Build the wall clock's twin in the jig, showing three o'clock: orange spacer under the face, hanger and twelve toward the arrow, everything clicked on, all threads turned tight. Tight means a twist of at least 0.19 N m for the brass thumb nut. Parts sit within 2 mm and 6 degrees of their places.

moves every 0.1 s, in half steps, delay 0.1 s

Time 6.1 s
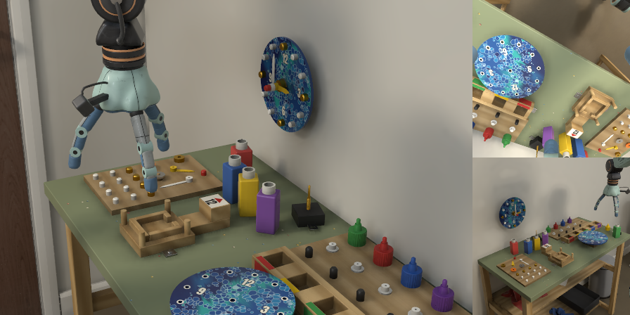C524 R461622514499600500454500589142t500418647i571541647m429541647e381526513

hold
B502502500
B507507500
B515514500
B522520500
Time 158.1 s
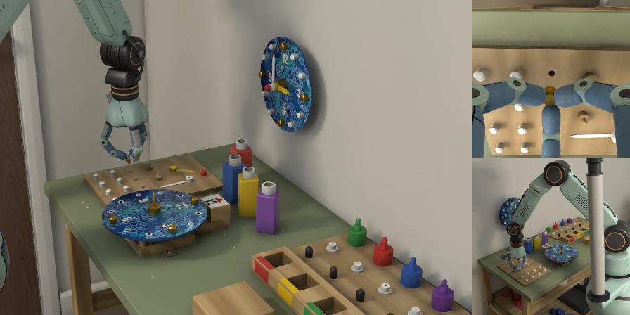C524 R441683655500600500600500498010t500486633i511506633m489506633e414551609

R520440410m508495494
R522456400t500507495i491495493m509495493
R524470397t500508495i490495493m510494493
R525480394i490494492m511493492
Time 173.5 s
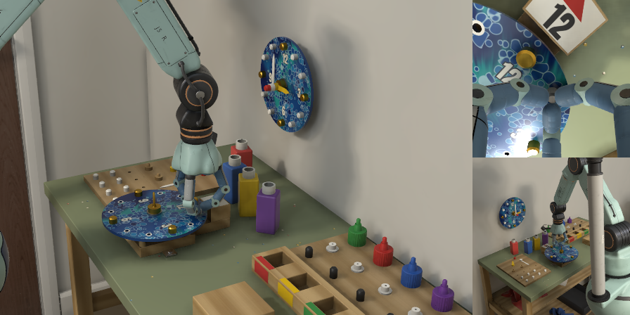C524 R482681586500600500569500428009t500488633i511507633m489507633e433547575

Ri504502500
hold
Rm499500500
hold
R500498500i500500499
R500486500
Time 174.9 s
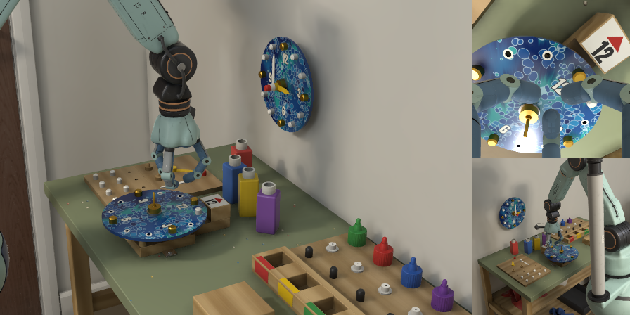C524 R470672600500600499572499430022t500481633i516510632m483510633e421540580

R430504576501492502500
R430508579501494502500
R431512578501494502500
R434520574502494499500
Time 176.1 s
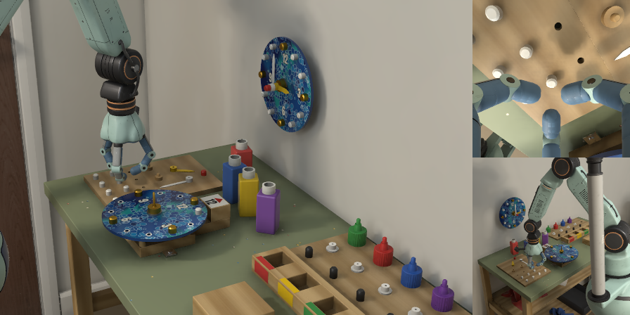C524 R441685633500600500578500437022t500481633i516510632m483510633e416546600

hold
R499508498
R499518498
R502526499
R502530499
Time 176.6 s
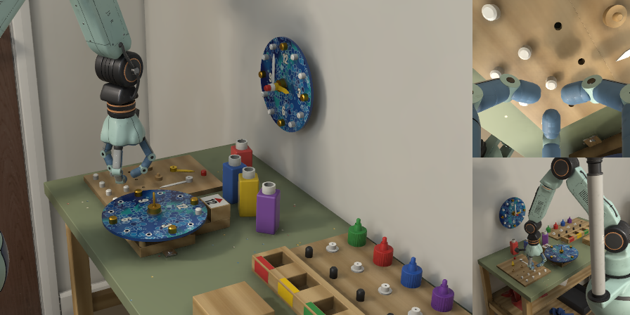C524 R441687633500600500578500437022t500481633i516510632m483510633e417547601

R500524500
R497518499
hold
R500504500
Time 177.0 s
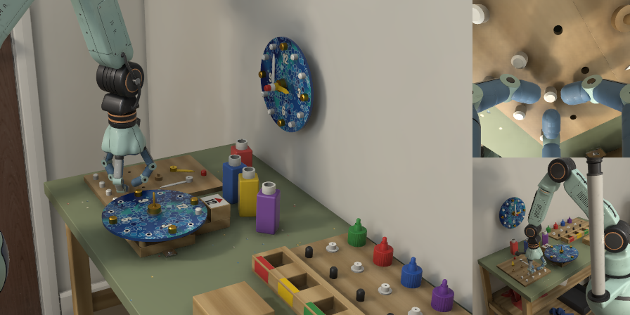C524 R441692633500600500578500437022t500481633i516510632m483510633e419551604

hold
Rt500506499i496498500m505497499
hold
Rt500505500i496497501m505497500
Rt500504500i496497500m504497500
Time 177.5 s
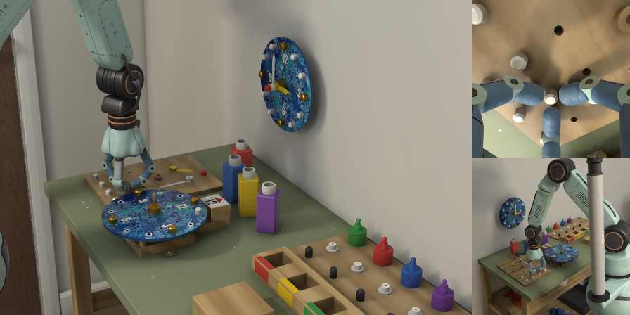C524 R441693633500600500578500437017t500484633i514509632m486508633e419551604

Rt500504500i496497500m504497500
Rt500504500i495497500m505497500
Rt500500499i499499499m501500499
Rt500503497i495497495m505497496
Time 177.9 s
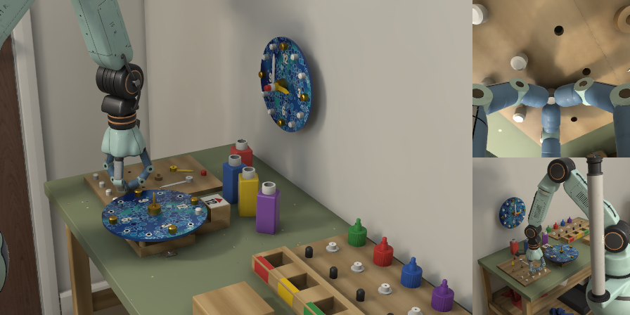C524 R441693633500600500578500437007t500488633i511506634m490505634e419551604

R500496500
R500484500
R502468496t500504497i495497496m505497496
R507450489i494496496
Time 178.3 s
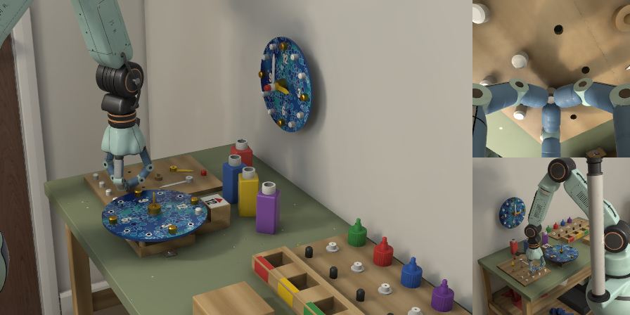C524 R441691633500600500578500437006t500488632i510506633m491505632e419550603

R517440474t500505497i493496495m506496495
R532434454
R542440437t500506496i492495494m507495494
R550450426
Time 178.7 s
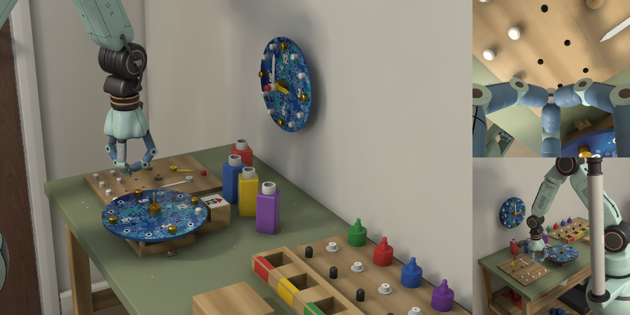C524 R445679628500600500578500438006t500488632i510506633m491505632e415542594

R556462420t500507495i491494493m509495493
R558470416i490494492m510494492
R557478415
R559484414
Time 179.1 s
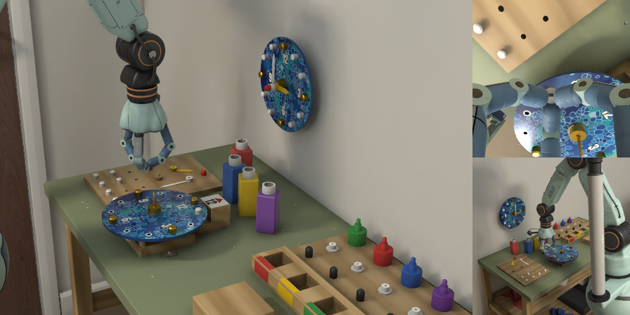C524 R456670611499600501578501437006t500488632i510506632m491505632e414537582

R559488414497500499500
R559492414
R557500417
R554508421
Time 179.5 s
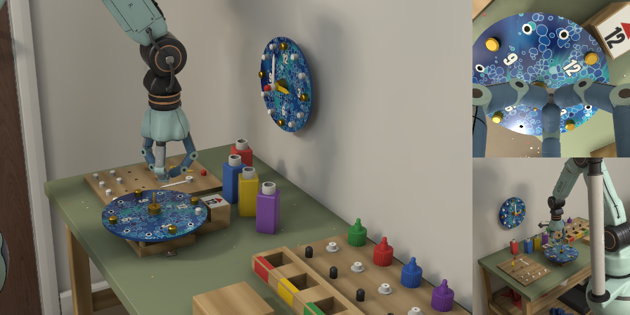C524 R469667592499600501578501437006t500488632i510506632m491505632e418536574

R546516435
R532522452
R518526471
R507528489
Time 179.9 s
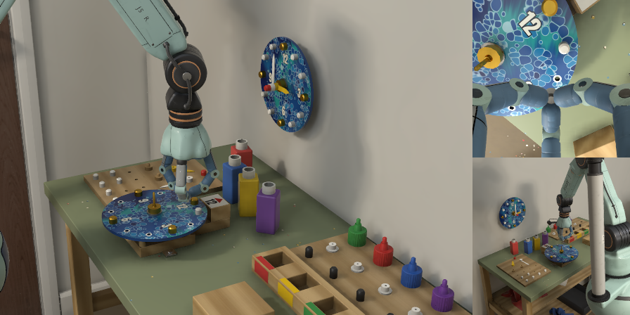C524 R478669578499600501578501437006t500488632i510506632m491505632e425540569

R502524499
hold
R500502500
hold
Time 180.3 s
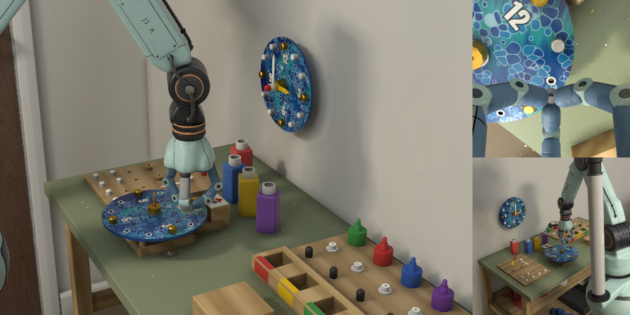C524 R479675576499600500578501437006t500488632i510506632m491505632e428542570

hold
R499508498t500514490i483489485m517489485
R501516497t500516487i480488481m519488481
R501520497t500517487i479487480m520488480
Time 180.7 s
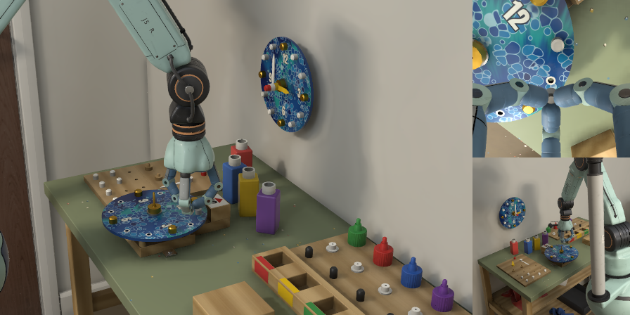C524 R479675576500600500578500437006t500488632i510506632m491505632e428542570

R499520498t500517486i479487479m520487479
R499516498m521487479
R499508498t500518485i478487478m521487478
R502504499i477486477m522486477
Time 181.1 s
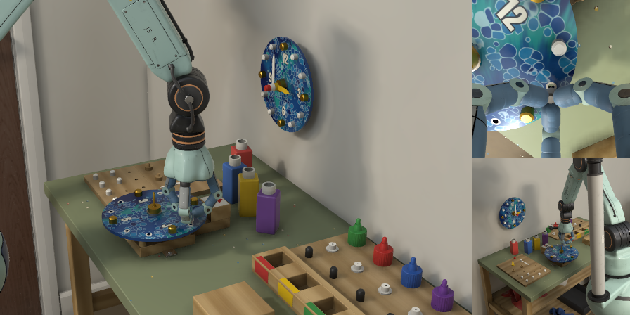C524 R479679575499600500578500437006t500488633i510505633m491505632e431544570

R503504501t500519484i477486476
R502504503m523486476
Rt500520483i476485475m523486475
R498506501
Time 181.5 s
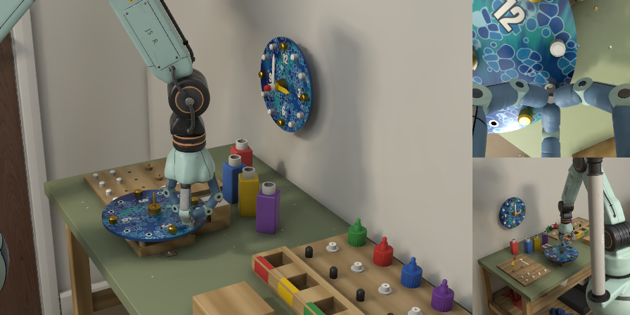C524 R479680575500600500578500437006t500488633i510505633m491505632e431545570

R497506502t500521482i475485474m524485474
R495508503t500521481i475485472m525485473
R493510504
R491516505t500522480i474484471m525484472
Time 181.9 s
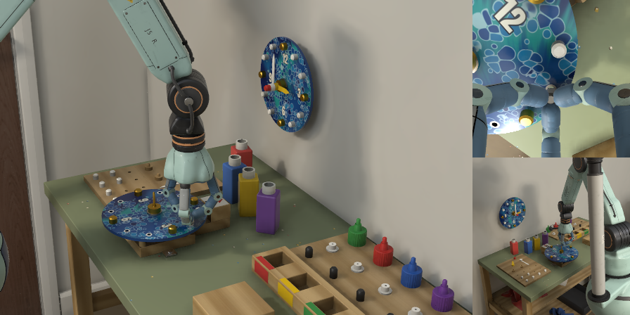C524 R479680576500600500578500437006t500488633i510505632m491505632e431545570

R493518504t500522479i473484470m526484471
R492522502
R492528502i472484468m527484469
Rt500522480i472483467m528483468
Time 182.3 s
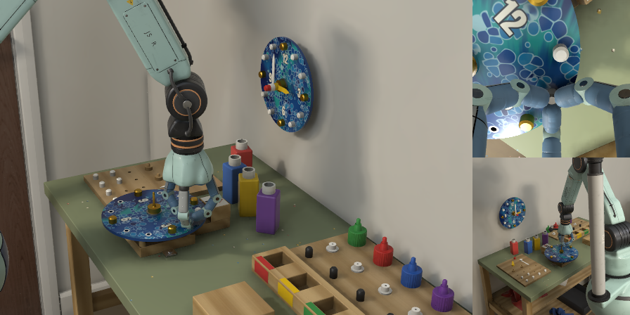C524 R479681576501600500578500437006t500489632i510506632m491506632e432545570

R492524502
R494512501
R496500500
R499494498
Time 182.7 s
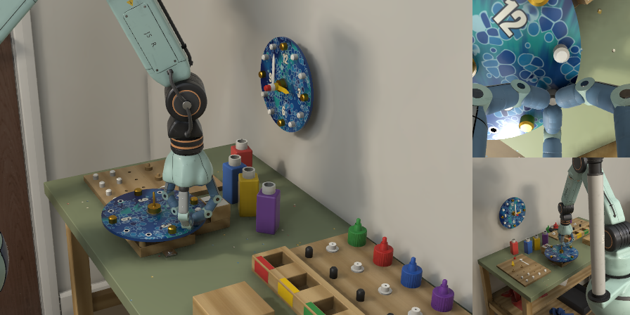C524 R479682576501600500578500437007t500490631i511507632m491507632e432545570

R501490497t500522479i471483466m528483466
R502490499
hold
hold
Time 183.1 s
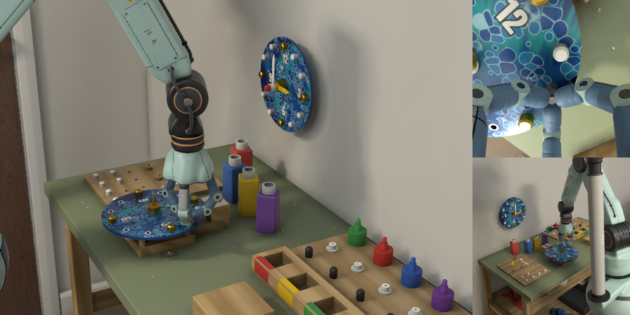C524 R479680576500600500578500437006t500489632i510506633m491506632e431545570

hold
R500502500
R501506502t500518485i476486476m523486476
Rt500507495i490494493m509494493
Rt500499500i501500500m499500500
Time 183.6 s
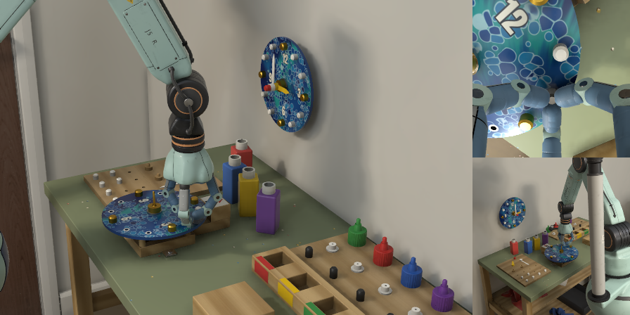C524 R479681576500600500578500437006t500489632i510506633m491506633e432545570

Rt500497500i503502500m497502500
Rt500495500i505503500m495503500
Rt500492500i506504500m493504500
Ri504502500
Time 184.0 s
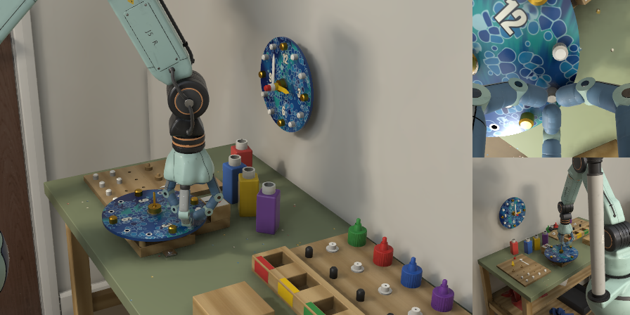C524 R479681576500600500578500437012t500486632i513508633m489507632e432545570

Rt500497500m497501500
R500498500
R500488500
R499476503
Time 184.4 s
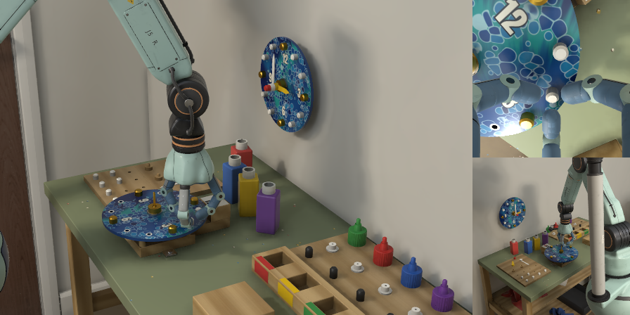C524 R479680576500600500578500437022t500481632i516510633m484509632e432545570

R490470515
R478472533
R466478554
R454480570
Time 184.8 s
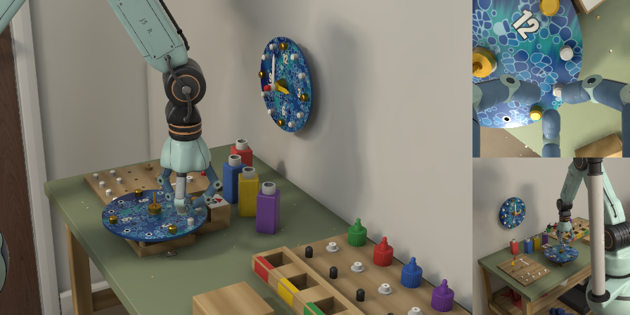C524 R477675579500600500578500437022t500481633i516510633m484509632e427542571

R447486581
R444490587
R444494587
R442498588
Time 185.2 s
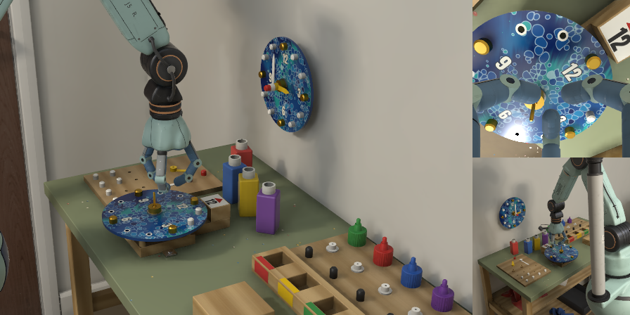C524 R466672596500600499578500437022t500481633i516510633m484509632e419538578

R442500588
R444502587
R443504590
R443508590
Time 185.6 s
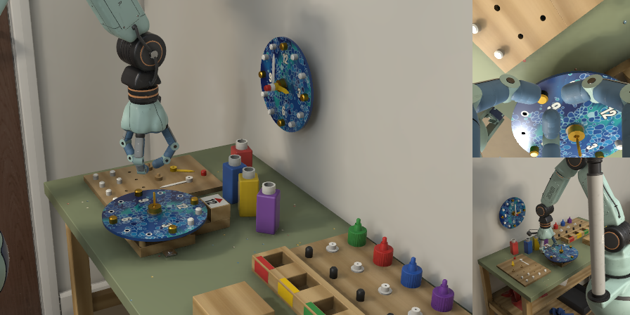C524 R454671615500600499578499437022t500481633i516510633m484509632e414538585

R443512585
R444516584503500501500
R454520572
R463526556
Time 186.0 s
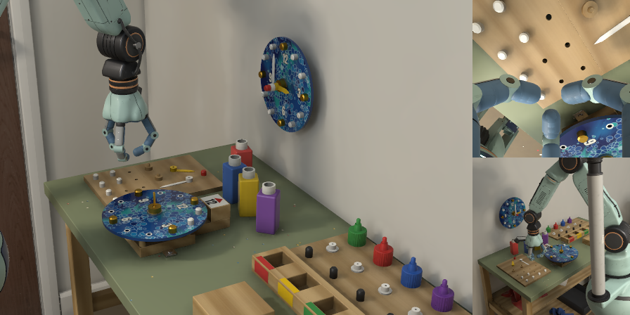C524 R443673632500600499578499437022t500481633i516510633m484509632e411540595

R476534534
R489538518
R498538505
R500532500
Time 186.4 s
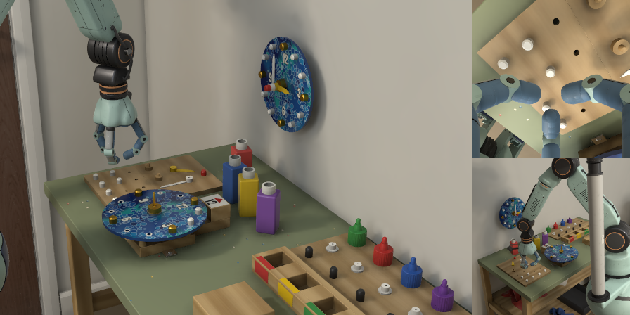C524 R436680643500600499578500437022t500481633i516510633m484509632e411545603

R500520500
hold
hold
hold
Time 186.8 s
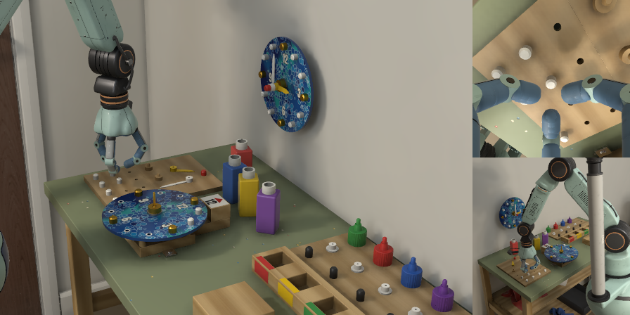C524 R436685643500600500578500437022t500481633i516510633m484509632e413548605

R501508497
R501516497
R501524497
R500528500
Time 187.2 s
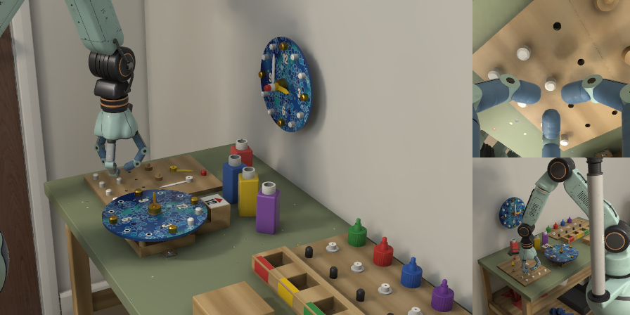C524 R436688643500600500578500437022t500481633i516510633m484509632e414549606

R500526500
R500518500
R499510498
hold
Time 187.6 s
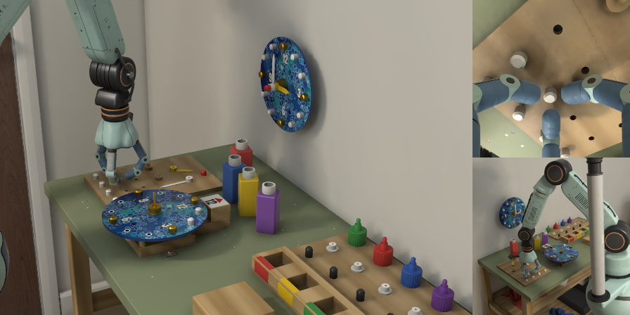C524 R436692643500600500578500437022t500481633i516510633m484509632e416552609

R500500500
Rt500506500i496497500m504498500
hold
Rt500505500i495497500m504498500
Rt500504500i495498500m504497500
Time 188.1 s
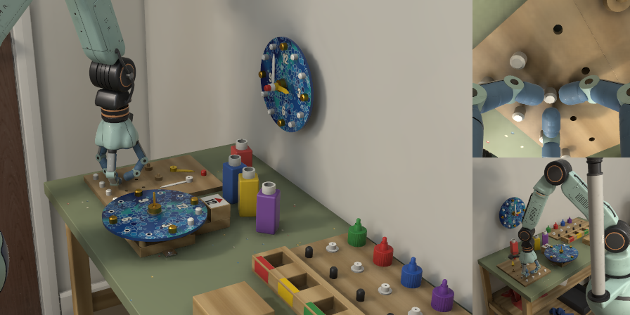C524 R436693643500600500578500437015t500485633i514508633m486508633e416552609

Rt500504500i495498500m504497500
Rt500504500i495497500m504497500
Rt500499500i500499499m505498500
Rm502499500
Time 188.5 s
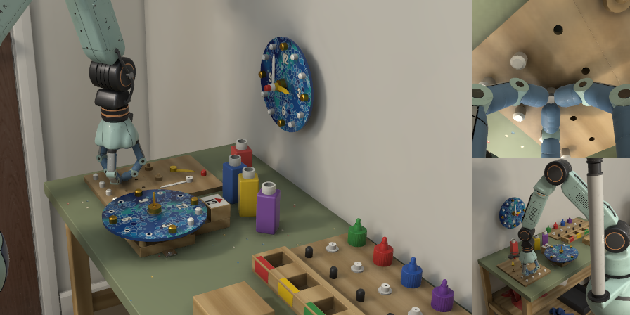C524 R436692643500600500578500437007t500488633i510506634m490505633e416552609

Rt500504497i494497496m504498497
Rt500506497m503498496
R500498500i493497496m504498496
R500490500t500506497i493495496m505497496
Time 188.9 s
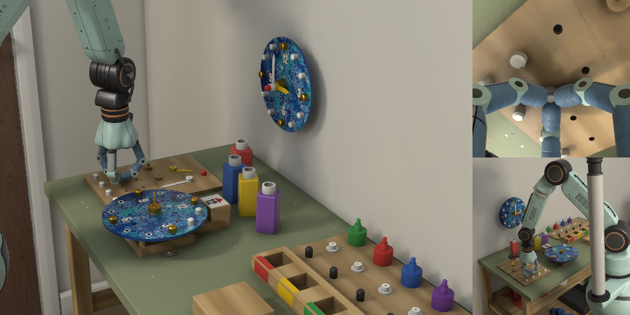C524 R436692643500600500578500437006t500488633i510506633m492505633e416552609

R501478497i492495495m507496495
R502458492t500506496i491494494m507495494
R507446480i491494493m508495494
R515438457
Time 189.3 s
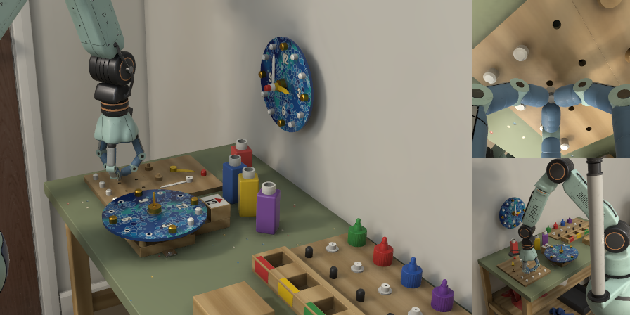C524 R437688642500600500578500437006t500488633i510506634m491505633e414549606

R522440433
R529448417t500507495m508495493
R530460412t500508494i490493491m509494492
R530470407t500509494i489493490m510494491
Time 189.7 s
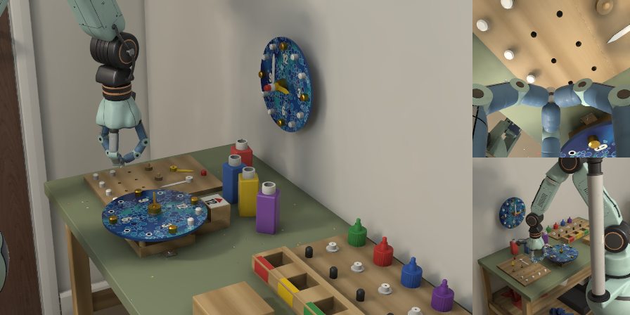C524 R441675629500600501578500437006t500488633i510506634m491505633e411539593

R533474403i488492490m511493491
R533480403
R532484402
R533488401497500499500
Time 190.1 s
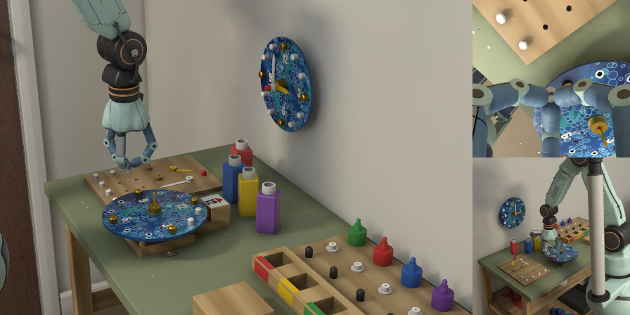C524 R447669608500600501578501437006t500488633i510506634m491505633e409533580

R533492401
R533496401
R533500401
R532506406
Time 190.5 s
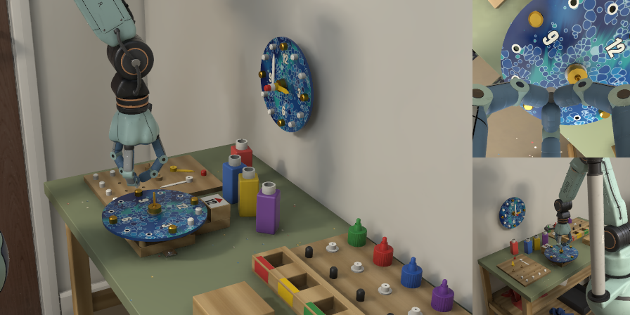C524 R454667587500600501578501437006t500488633i510506634m491505633e409531571

R528512415
R521520435
R516526454
R511528478t500508495i490493492m509494493
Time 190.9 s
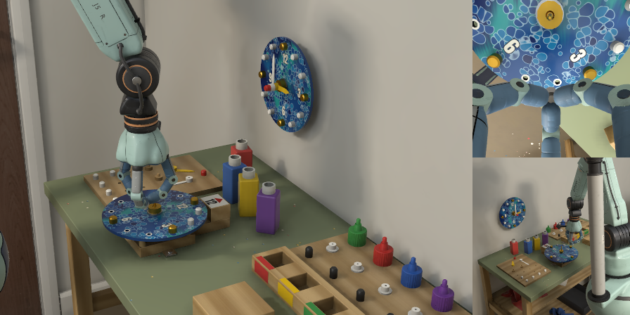C524 R459669570500600501578501437006t500488633i510506634m491505633e414533566

R503526494t500507495i491494493m507495494
R500516500
hold
hold
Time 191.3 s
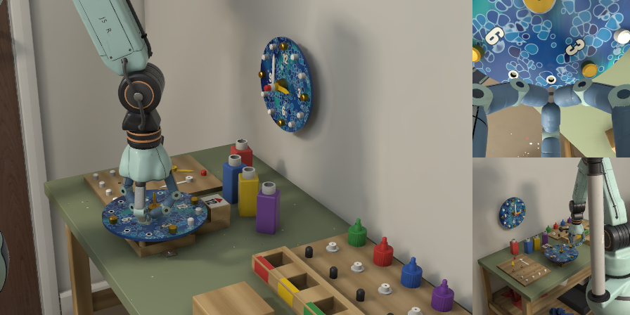C524 R460674566500600500578500437006t500488633i510506634m491505633e419535565

hold
R502510499t500511492i486491488m513492489
R502518499t500517487i479487479m520488481
R502520499t500519484i477486475m522487477
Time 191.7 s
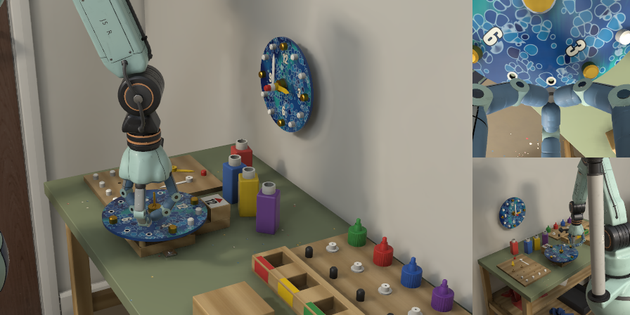C524 R460676566500600500578500437006t500488633i510506634m491505633e420536565

R500520500
R498516501m522486477
R498508501
R499504498
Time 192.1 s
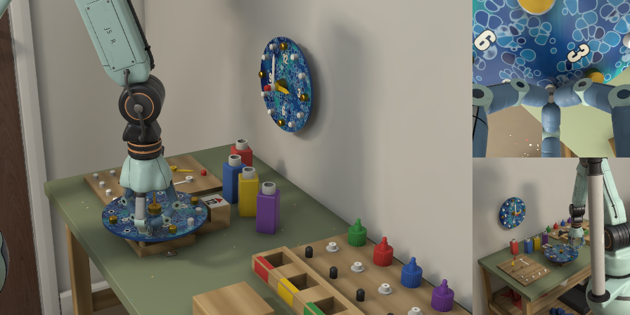C524 R460679566500600500578500437006t500489633i510506634m491505632e423538566

R501504497
R502504499
R503504501t500521482i474484472m524485474
R501502502t500519484i476486475m522486477
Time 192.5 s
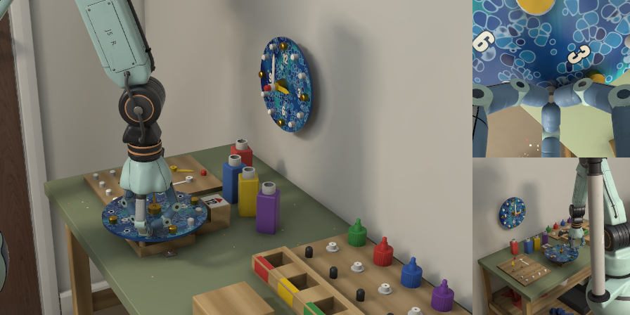C524 R461680566500600500578500437006t500489633i510506634m491505633e424539566

R499502503
R499504507
R500508509t500520483i475485474m523486476
R500514509t500522480i473483469m526484471
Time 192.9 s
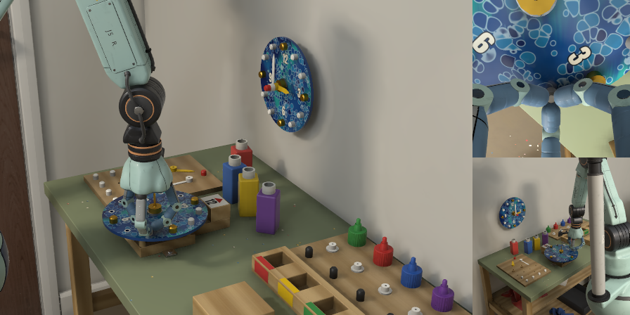C524 R461680566500600500578500437006t500489633i509506634m491505632e424539566

R500520509t500523478i471482465m528483467
R500526509t500524477i470482463m529483466
R500530509
R502532508i470481464m529483467
